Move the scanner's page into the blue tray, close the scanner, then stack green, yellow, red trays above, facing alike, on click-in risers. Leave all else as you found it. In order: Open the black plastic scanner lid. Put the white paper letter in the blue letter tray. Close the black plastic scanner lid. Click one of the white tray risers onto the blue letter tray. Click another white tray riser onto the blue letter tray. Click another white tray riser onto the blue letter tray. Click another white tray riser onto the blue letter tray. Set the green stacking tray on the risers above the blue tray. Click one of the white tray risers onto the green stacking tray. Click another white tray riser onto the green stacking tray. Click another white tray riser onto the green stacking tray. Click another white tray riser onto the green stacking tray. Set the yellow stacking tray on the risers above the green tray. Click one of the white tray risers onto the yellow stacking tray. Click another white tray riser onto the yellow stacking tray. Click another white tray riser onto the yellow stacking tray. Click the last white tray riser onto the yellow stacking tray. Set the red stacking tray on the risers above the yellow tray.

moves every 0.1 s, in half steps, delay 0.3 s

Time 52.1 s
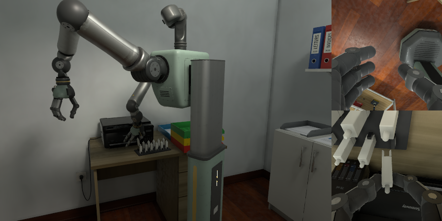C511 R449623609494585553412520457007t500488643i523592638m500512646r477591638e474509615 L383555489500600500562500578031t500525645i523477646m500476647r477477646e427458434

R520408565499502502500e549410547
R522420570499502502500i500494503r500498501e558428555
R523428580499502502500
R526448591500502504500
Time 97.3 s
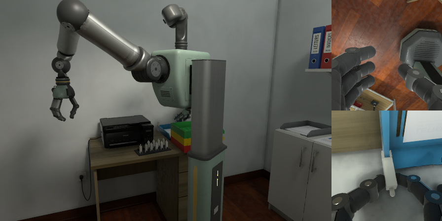C511 R541627759473585545408492461006t500492641i523578645m500515646r477578645e566526662 L383555488500600500562500578031t500525645i523477646m500476647r477477646e426458434

R500542496
R499544495
R499544495
hold
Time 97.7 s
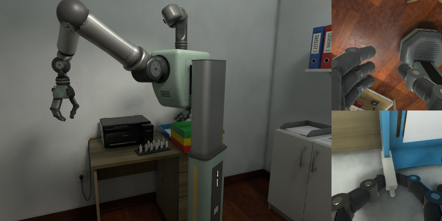C511 R541627759473585546408492461006t500492641i523578645m500515646r477578645e566526662 L384555488500600500562500578031t500525645i523477646m500476647r477477646e426458434

hold
R498530496
R498516496
R498502499
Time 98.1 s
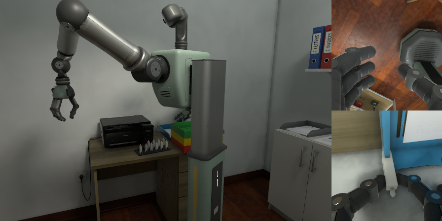C511 R541627759473585546409492460006t500492641i523578645m500516646r477578645e566527662 L384555488500600500562500578031t500525645i523477646m500476647r477477646e426458434

R499488497
R499476497
R501462498500500500500
R500458500
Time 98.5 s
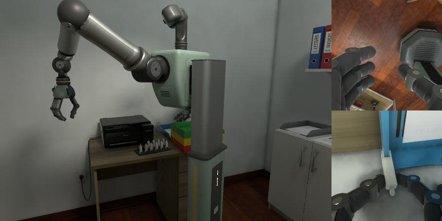C511 R541626759473586544409492460006t500491641i523578645m500515646r477578645e568524662 L383555489500600500562500578031t500525645i523477646m500476647r477477646e426458434

R498462503
R494478503
hold
hold
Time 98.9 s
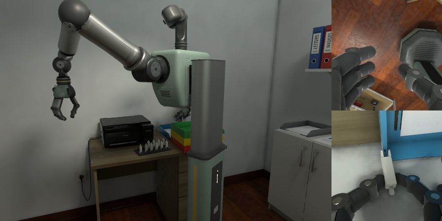C511 R541622759474586544409492460006t500491642i523578645m500515646r477578645e571518663 L384555490500600500562500579031t500525645i523477646m500476647r477477646e427458434

hold
R506510494
R507520492
R504522493
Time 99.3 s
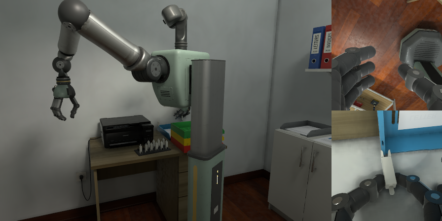C511 R540618760474586543409492460006t500491642i523578645m500515646r477578645e571517663 L383555490500600500562500579031t500525645i523477646m500476647r477477646e427458434

R499518497
R501518498
R502518497
R501518498
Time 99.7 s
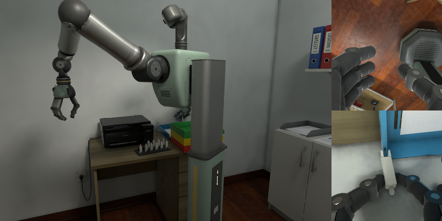C511 R541621760474586544409492460006t500491642i523578645m500515646r477578645e570519663 L384555490500600500562500578031t500525645i523477646m500476647r477477646e427458434

R501520498
R501520498
R501526494
R501528494
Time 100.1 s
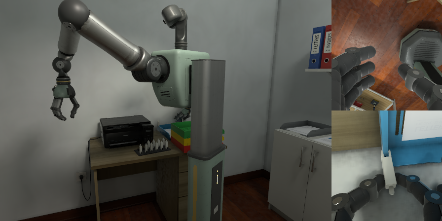C511 R541626760474586543409492460006t500491642i523578645m500515646r477578645e568523662 L384555490500600500562500579031t500525645i523477646m500476647r477477646e427458434

hold
hold
hold
R501510494
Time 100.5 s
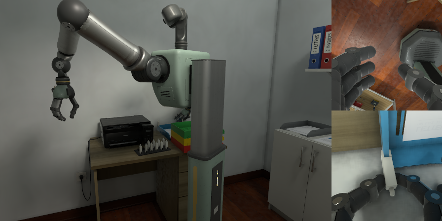C511 R541626760473585545408492460006t500491641i523578645m500515646r477578645e566526662 L383555489500600500562500579031t500525645i523477646m500476647r477477646e426458434

R501496494
R501484498
R501476503e501476505
R502484501
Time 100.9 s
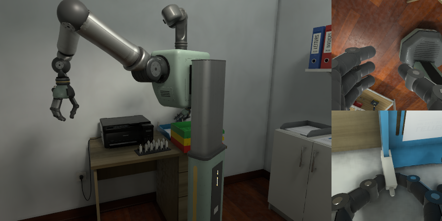C511 R541626760473585545409492460006t500492641i523578645m500515646r477578645e567525662 L383555489500600500562500578031t500525645i523477646m500476647r477477646e426458434

R499498497
R500510496
R501512498
R499514497
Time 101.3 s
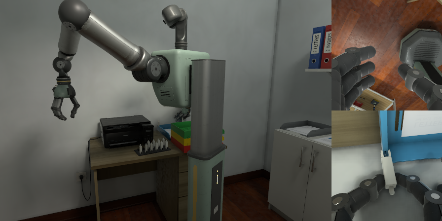C511 R541624761474586544409492460006t500491642i523578645m500515646r477578645e568521663 L384555490500600500562500578031t500525645i523477646m500476647r477477646e427458434

R501514494
R502514492
R502520492
R502524492
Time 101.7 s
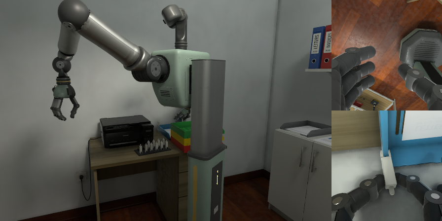C511 R541626761474586544409492460006t500491642i523578645m500515646r477578645e566524663 L384555490500600500562500578031t500525645i523477646m500476647r477477646e426458434

R502528492
R502530492
hold
hold
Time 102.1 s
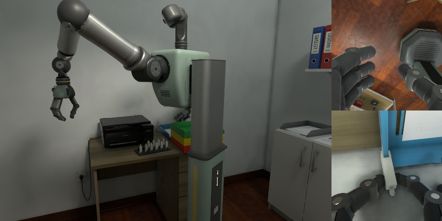C511 R541626760473585545409492460006t500491642i523578645m500515646r477578645e566525662 L383555489500600500562500578031t500525645i523477646m500476647r477477646e426458434

R499514495t500514493m500471486
R498504496t500499500m500499500
R497502498m500500501
R498498496m500501500
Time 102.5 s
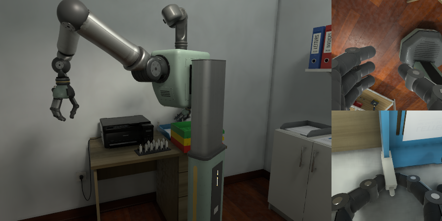C511 R541627760473585545408492460006t500491641i523578645m500515646r477578645e566525662 L383555489500600500562500578031t500525645i523477646m500476647r477477646e426458434

R498474496t500500499
R498448492t500499500m500500499
R488434470499500497500t500495500i500502499m500503499r500502499
R473442438497500494500t500490502i500512494m500505499r500512494
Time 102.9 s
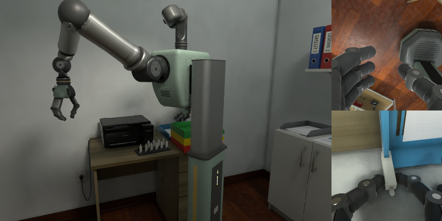C511 R541626760474586544409492460010t500489642i523578645m500517647r477578645e567524662 L384555490500600500562500578031t500525645i523477646m500476647r477477646e426458434

R459456416497500494500i500517491m500504500r500517491
R453470406495498493500t500492502i500516490r500514492
R450476404495498493500t500495502i500512491r500512491
R450478404495500493500i500508493r500508494
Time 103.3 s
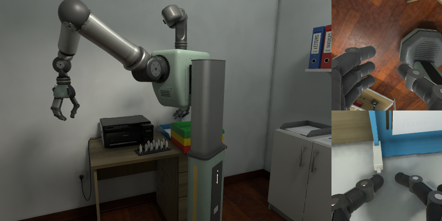C511 R538617756475587543408493460014t500487642i523579644m500519646r477579644e577512662 L384555490500600500562500579031t500525645i523477646m500476647r477477646e427458434

R451478402493500492500t500498501i500506495r500507494e510484499
R451478402493500492500i500504497e499484502
R451476402495500493500
R452478400495500493500
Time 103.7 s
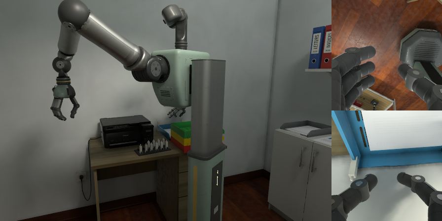C511 R528611736480589541408497460026t500478644i523597634m500522646r477597634e587507659 L384555490500600500562500579031t500525645i523477646m500476647r477477646e426458434

R451478402495498493500r500501499
R450480404493498492500
R451480405494500490500e450486519 Le497500505
R451478405496500491500e440484520
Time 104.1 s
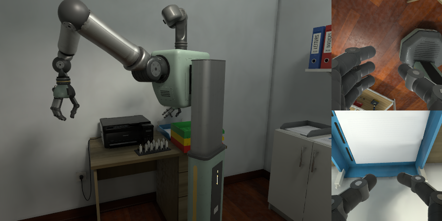C511 R516606712486592537408502460027t500477645i523603629m500522646r477602630e587504659 L384555490500600500562500578031t500525645i523477646m500476647r477477646e426458434

R453478406495500493500e435486520
R451478402493500492500e423484518
R452480403493500492500e415482515
R452482403495500493500e405480512
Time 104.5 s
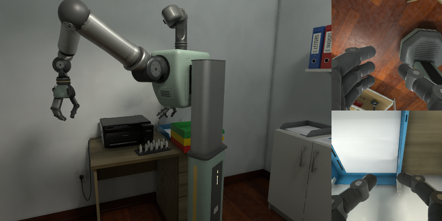C511 R505601692491594534409506459027t500477645i523602629m500522646r477602629e578502663 L383555490500600500562500579031t500525645i523477646m500476647r477477646e426458434

R451490402495500493500e390472506
R451496402493500492500e381464498
R451502402494500490500e374468489
R451508402496500491500e371470479
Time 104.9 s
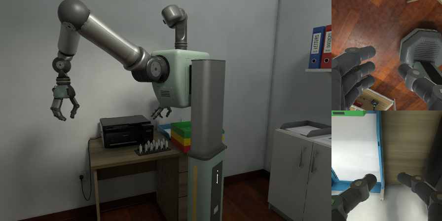C511 R496597673496595531409509459027t500477645i523602629m500522646r477602629e560498666 L384555490500600500562500578031t500525645i523477646m500476647r477477646e426458434

R454516404495500493500e373480468
R453522406495500493500e384498465
R458542413495500493500e397526463
R463560421494500494500e409544461
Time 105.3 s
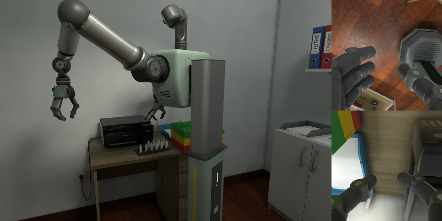C511 R484598650503596527410515458027t500477645i523602629m500522646r477602629e534491663 L383555489500600500562500579031t500525645i523477646m500476647r477477646e427458434

R464568426494500494500
R465568429496498495500
R471562439498498496500
R477546452497500498500
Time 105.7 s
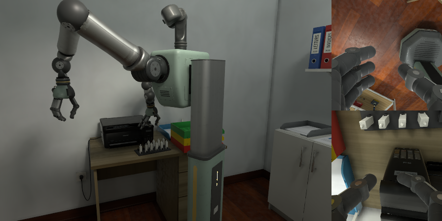C511 R475605633508597525411518458027t500477645i523602629m500522646r477602629e510495655 L383556489500600500562500579031t500525645i523477646m500476647r477477646e426458434

R488526472
hold
hold
R503498502
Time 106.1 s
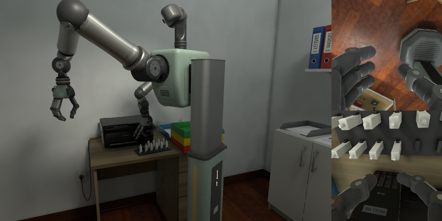C511 R467619618512597522412521457027t500477645i523602629m500522646r477602629e497506645 L383555489500600500562500578031t500525645i523477646m500476647r477477646e426458434

hold
hold
R502498501
R502500504
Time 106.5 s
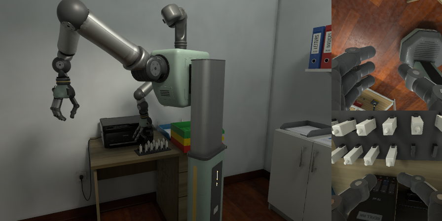C511 R467621616512597521412520457027t500477645i523602629m500522646r477602629e496507645 L383555489500600500562500578031t500525645i523477646m500476647r477477646e426458434

hold
hold
hold
hold
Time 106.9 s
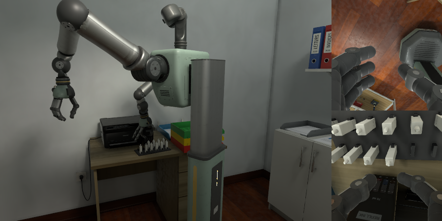C511 R466621617512597521412520457027t500477645i523602629m500522646r477602629e496507645 L383555489500600500562500579031t500525645i523477646m500476647r477477646e426458434

R503518499t500501500m500499500
R502538497500498500500t500505499i500499501m500493498r500498502
R504546498t500501500i500500499m500499500r500501500
R503540499t500503499i500500499m500496499r500500501
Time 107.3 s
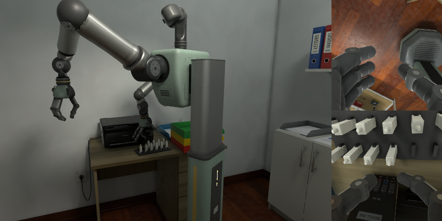C511 R466621617512597521412520457027t500477645i523602629m500522646r477602629e496507645 L383555489500600500562500578031t500525645i523477646m500476647r477477646e426458434

R504534500t500499500i500501499m500502501r500500499e492518491
R504526500
R506512501t500498501i500503498r500501499
Ri500504497
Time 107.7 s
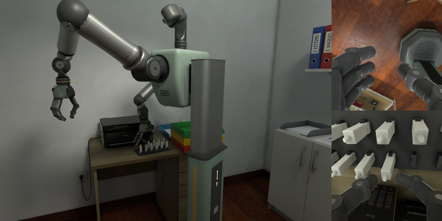C511 R466630617512597522413521456021t500480644i523599632m500518646r477602630e495514643 L383555489500600500562500579031t500525645i523477646m500476647r477477646e426458434

R502500501i500502498
hold
Rt500502500m500499500
Rt500505500m500496500
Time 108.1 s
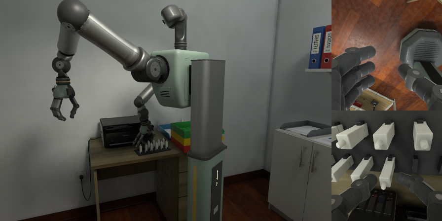C511 R467633617512597522413521456024t500478645i523602630m500520646r477603629e494515642 L383555489500600500562500578031t500525645i523477646m500476647r477477646e427458434

Rt500505500
Rt500505500m500496500
Rt500505500m500496500
Rt500505500m500496500
Rt500505500m500496500
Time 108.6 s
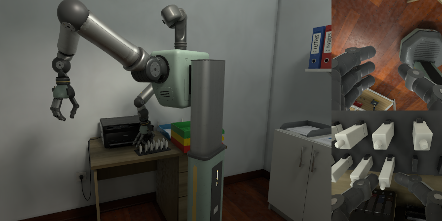C511 R467633617512597522413521456019t500481645i523600631m500517646r477603629e494515642 L383555489500600500562500579031t500525645i523477646m500476647r477477646e427458434

Rt500506498i500502498m500491497r500499501
Rt500518491i500499500m500472485r500495504
Rt500529482i500496503m500457469r500494505
R504494500t500532479i500494504m500454464r500494505
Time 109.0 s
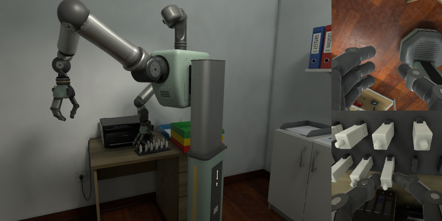C511 R467633617512597522413521456012t500485645i523600631m500515647r477603629e494515642 L383555489500600500562500578031t500525645i523477646m500476647r477477646e427458434

R504472500i500495504m500454465r500494505
R505444503i500497502r500494505
R508418509t500530481r500493505
R512404516i500499501r500493504
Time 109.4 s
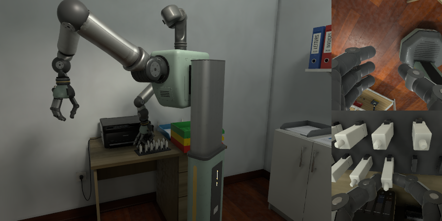C511 R467633617512597521413520456007t500488644i523595636m500513646r477598633e494515643 L383555489500600500562500579031t500525645i523477646m500476647r477477646e427458434

R520402533499502502500t500529482i500497502m500453464r500493504e541422533
R528408551r500493504e549408531
R535416567498502503500i500498501r500493504e569412536
R540422574498504503500
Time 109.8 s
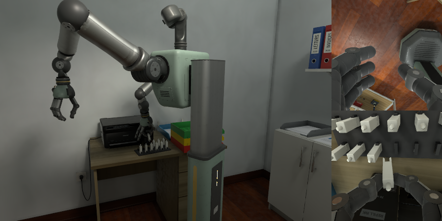C511 R468617618511597522412520456007t500489643i523590639m500513646r477590639e498505647 L383555489500600500562500578031t500525645i523477646m500476647r477477646e427458434

R544432579497504505500
R546446584497502505500i500498501r500497501
R549476591499502506500i500497502
R550504596499504506500
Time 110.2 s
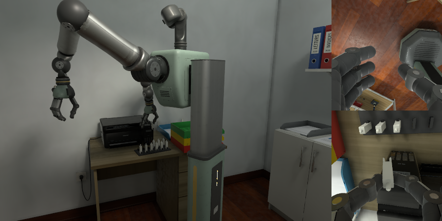C511 R474598631509598520411517457007t500489643i523587641m500513646r477582643e514487655 L383555489500600500562500579031t500525645i523477646m500476647r477477646e427458434

R553518600499504506500i500497501r500498501
R553522600497504505500i500499500
R550532594499504506500
R547546587499504506500i500497501m500453463e575556506
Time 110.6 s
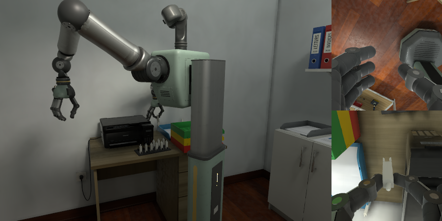C511 R484593650505598518410512459007t500489643i523585642m500513646r477579645e538485663 L383555489500600500562500579031t500525645i523477646m500476647r477477646e427458434

R543560581499502506500e558568504
R540570574500502504500e544556500
R531564562500502504500i500497501e523540500
R524550546500502504500
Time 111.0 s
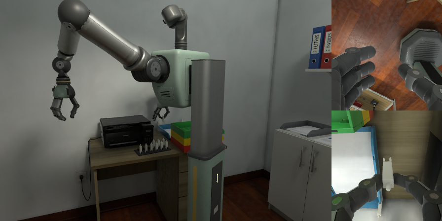C511 R494600671501599515408507461007t500489643i523583643m500513646r477577645e557493666 L383555489500600500562500579031t500525645i523477646m500476647r477477646e427458434

R515528525
hold
R501498498
hold
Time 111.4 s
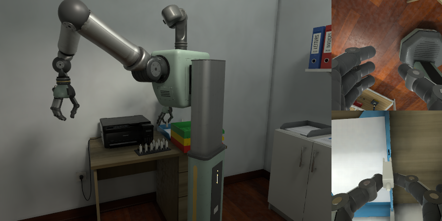C511 R502614685499599514407504463007t500489643i523578645m500513646r477577645e564503665 L383555490500600500562500579031t500525645i523477646m500476647r477477646e427458434

hold
hold
R501498498
R499498497
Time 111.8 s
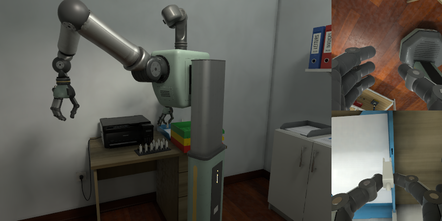C511 R502615686498599515407504463007t500489643i523578645m500513646r477577645e565503665 L383555490500600500562500578031t500525645i523477646m500476647r477477646e427458434

hold
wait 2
R499516495498500503500
R496530491497500505500t500528483m500453462
R498532492497500505500
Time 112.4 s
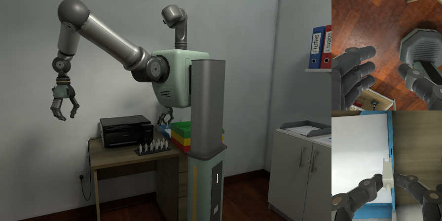C511 R502615686498599515407504463007t500489643i523578645m500513646r477577645e564503665 L383555490500600500562500578031t500525645i523477646m500476647r477477646e427458434

R499526495
R500522496
R501518498
R501520498
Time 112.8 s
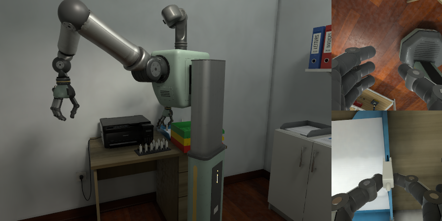C511 R501621685495599513407500463007t500489643i523578645m500513646r477577645e564506665 L383555490500600500562500578031t500525645i523477646m500476647r477477646e427458434

R501520498
R503522499
R504524498
R505524496t500530481m500454465
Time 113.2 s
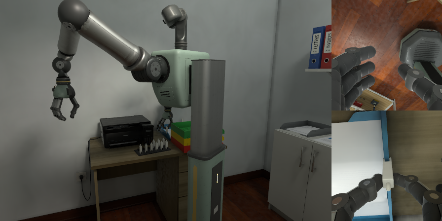C511 R501626684495599513407500463007t500489643i523578645m500513646r477577645e562508666 L383555489500600500562500579031t500525645i523477646m500476647r477477646e427458434

hold
R504522498498500499500
hold
hold
